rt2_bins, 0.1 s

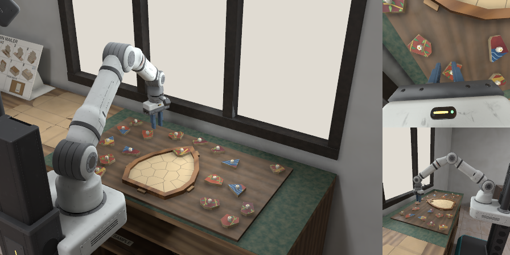R 692 152 828, -1 -1 -100, -96 28 0, 26. Base. Camera -787 -958 1849, 74 46 -49, 53 -85 0

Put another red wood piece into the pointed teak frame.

0 135 149 127 128 128 136 194 128 128 128
